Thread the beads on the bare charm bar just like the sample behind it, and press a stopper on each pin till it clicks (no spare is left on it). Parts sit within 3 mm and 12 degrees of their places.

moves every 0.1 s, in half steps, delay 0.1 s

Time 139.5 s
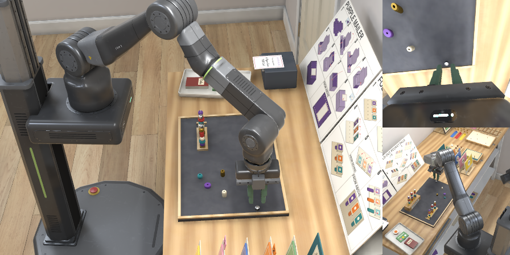C539 R528798532500600500600500499021e479684588

hold
hold
R501498504
hold
R499498502
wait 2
R498516501
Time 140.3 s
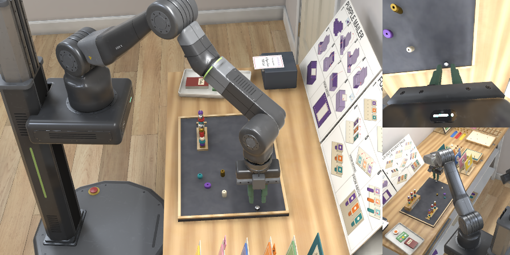C539 R528799533500600500600500498021e479684588

R498532501
R498532501
R499524502
R499512502
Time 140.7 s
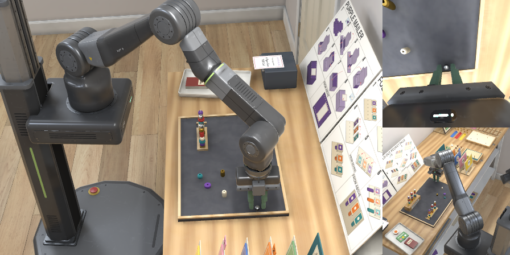C539 R528805532500600500600500498021e480687587

hold
hold
R499498502500500500479
hold
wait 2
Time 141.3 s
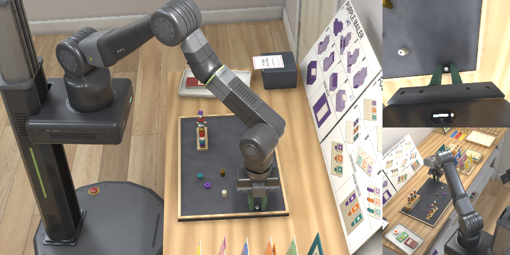C539 R528806532500600500600500498012e481689587

R499492502
R497470503500502500500
R494446510500504500500
R486434533500510500500
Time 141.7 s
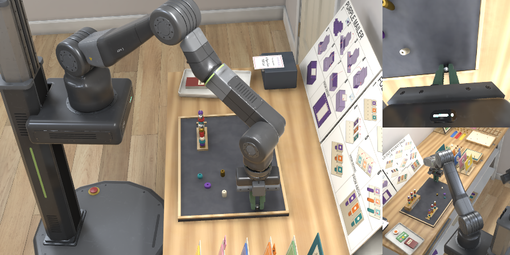C539 R528803533500600500600500498011e480687587

R477436558500516500500
R468448579500518500500
R463464591500518500500
R460476596500518500500
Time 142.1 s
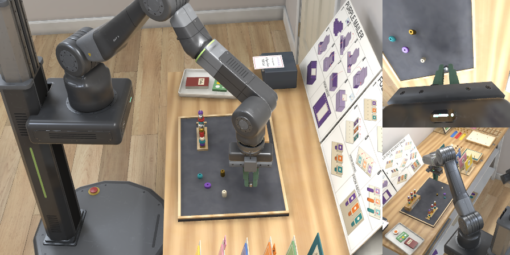C539 R524790544500600500599500487011e474673596

R459482598501518502500
R459486598501518502500
R461486598500518500500
R461486598500518500500
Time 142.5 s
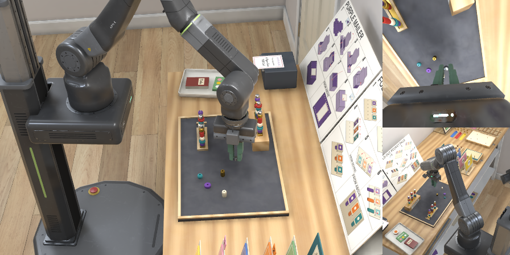C539 R515786565500600500596500474011e468661609

R459486598502518499500
R459488598502518499500
R460488596500518500500
R460486596500518500500
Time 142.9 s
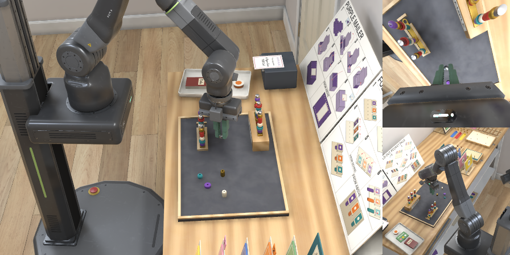C539 R506784587500600500592500460011e461652621

R459486598502518501500
R459486594502518501500
R464488587500516500500
R472490570500512500500
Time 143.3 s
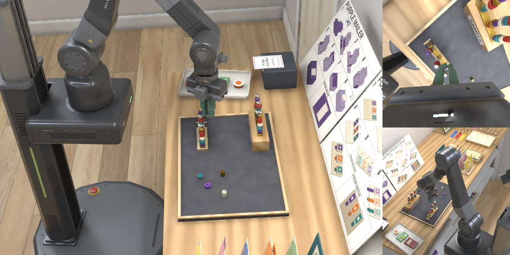C539 R497781608500600500585500448011e453645633

R478494550502510499500
R488496526
R496498507
hold
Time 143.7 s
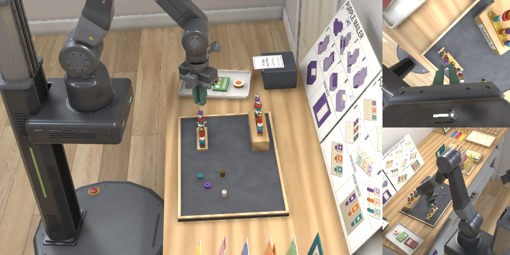C539 R493780619500600500581500442011e447642639

hold
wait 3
R500500500
hold
hold
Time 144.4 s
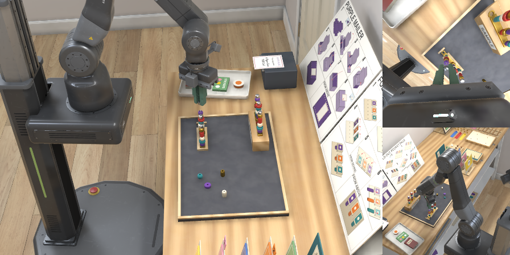C539 R493780619500600500581500442011e448643639

hold
R498516499
R498530499
R498530501
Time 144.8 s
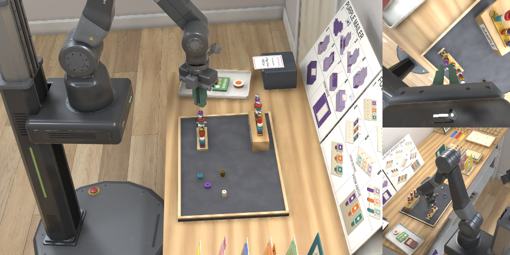C539 R493782619500600500581500442011e449643639

R498520501
R498510501
hold
hold
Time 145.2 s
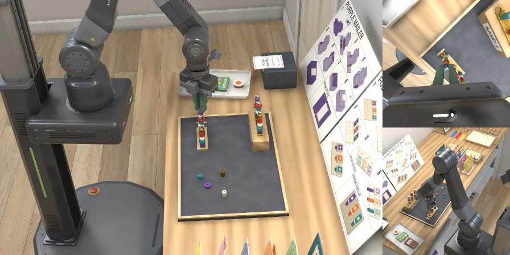C539 R493786619500600500581500442011e454646638

hold
R498500501500500500510
R500500500500500500508
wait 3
R498498501
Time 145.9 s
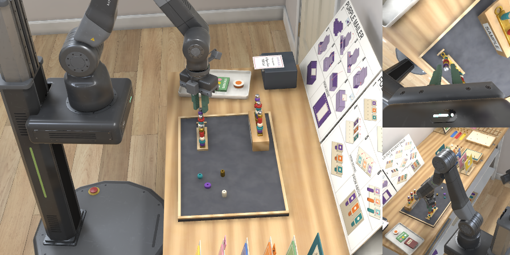C539 R493786619500600500581500442020e454646638

R498492501
R498480501
R498478501
hold
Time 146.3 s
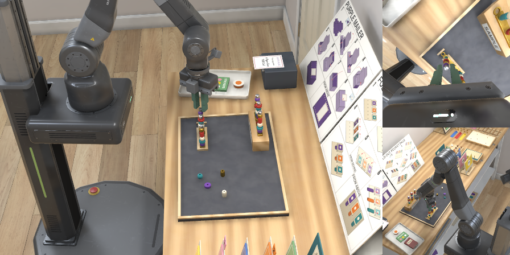C539 R493784619500600500581500442019e452645638

hold
hold
R498500501500500500481
hold
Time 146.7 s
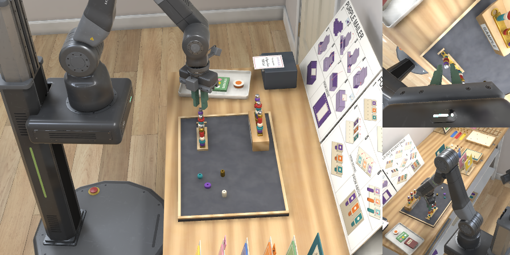C539 R493783619500600500581500442019e451644638

hold
hold
hold
hold
R498500499
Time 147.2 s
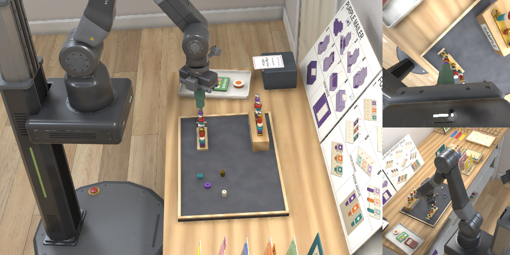C539 R493783619500600500581500442000e451644638

R498506499
R498510499
R499512498
R499512498
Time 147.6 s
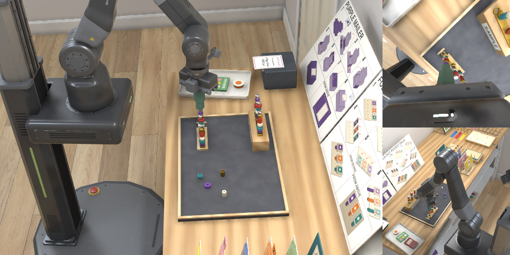C539 R492785619500600500581500442000e452645638

R500514500
R498520501
R498526501
R500528500
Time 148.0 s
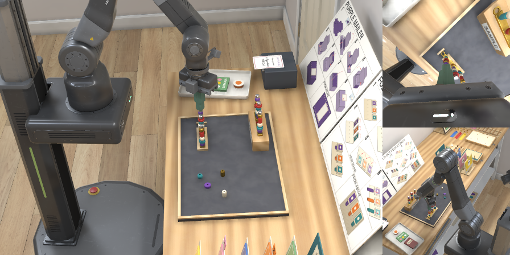C539 R492785619501600500581499442000e453645638

hold
hold
R499500498
R498476492
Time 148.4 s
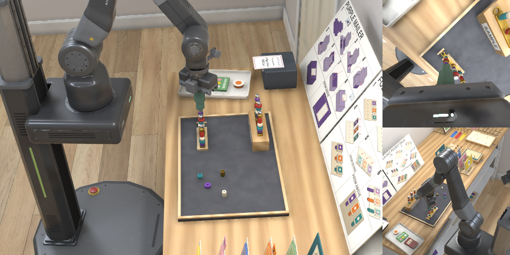C539 R492785619500600500581500442000e453645638

R500468469
R498478449
R497502453
R498520471
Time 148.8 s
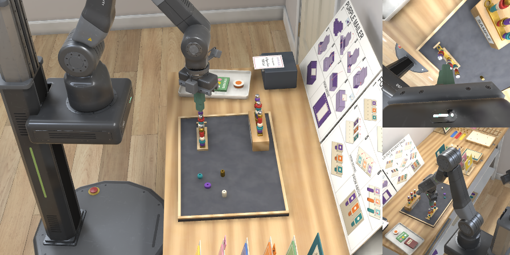C539 R493781611500600501581500442000e449643635

R499522490
R499516498
R498514501
R498518501
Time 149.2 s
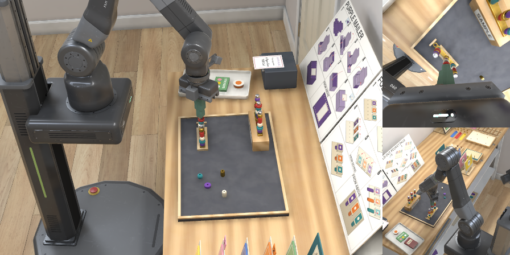C539 R493784609500600500581500442000e453645633

hold
R498520501
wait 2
R499496496
R498478486
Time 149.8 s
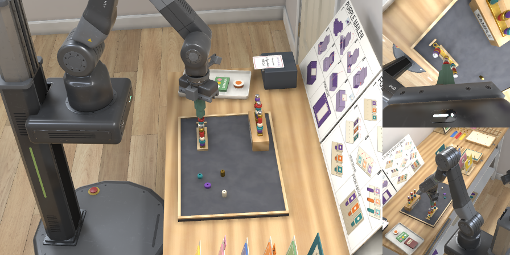C539 R492784609500600500581500442000e453645633

R499476465
R498490449
R499512459
R499526480
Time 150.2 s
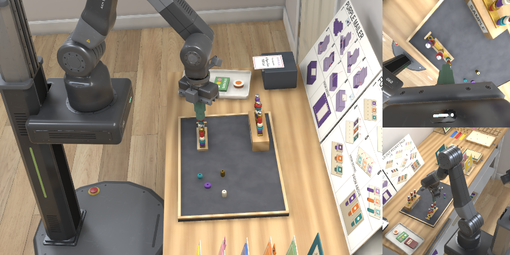C539 R492781600500600501581500442000e450645630

R500524494
R499514498
R498514501
R498518501
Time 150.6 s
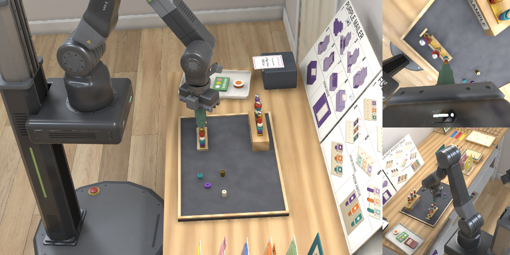C539 R493785599500600500581500442000e454647627

R498518501
hold
hold
R498498501
R498480501
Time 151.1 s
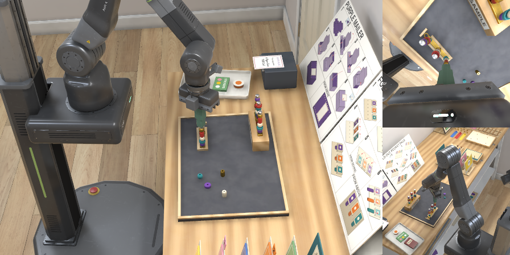C539 R492785599500600500581500442000e454647627

R498478501
R499488502
hold
hold
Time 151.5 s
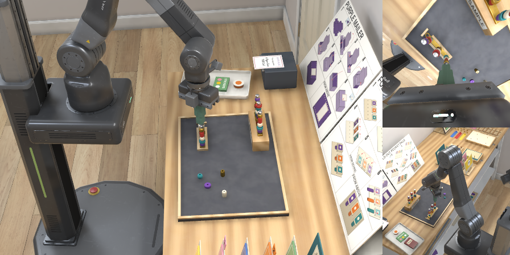C539 R492782599500600500581500442000e452645628

R498464501500500500540
R496426501500500500540
R485408506500500500540
R473408514500500500540
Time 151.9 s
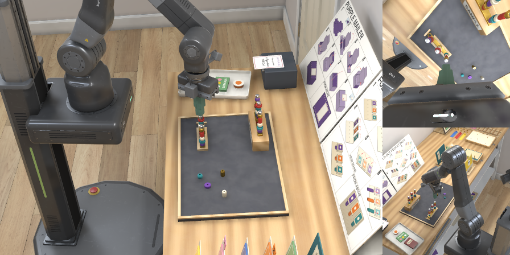C539 R492771599500600500581500442000e445642630

R456432520500500500540
R439464527500500500540
R439486527501500502540
R450496522501500502525
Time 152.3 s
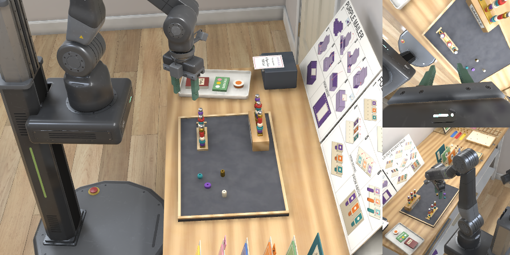C539 R481759603500600500581500442064e426636636

R473500514
R491502505500500500500
hold
R500500500
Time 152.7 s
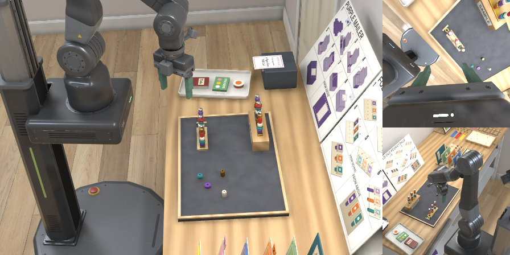C539 R476759606500600500581500442079e420635638

hold
hold
hold
hold
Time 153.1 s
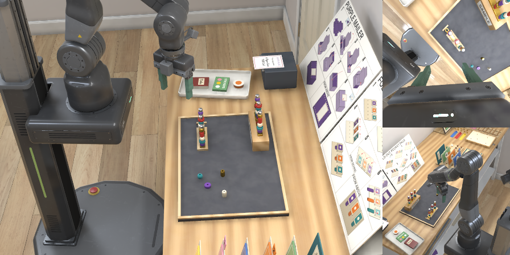C539 R476759606500600500581500442079e420635638

hold
hold
hold
hold
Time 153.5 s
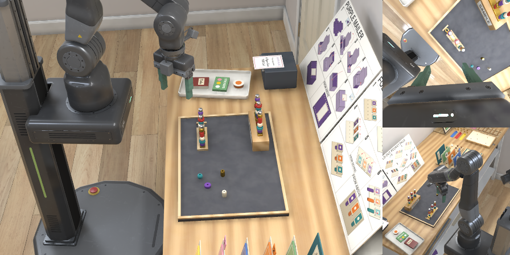C539 R476759606500600500581500442079e420635638

done
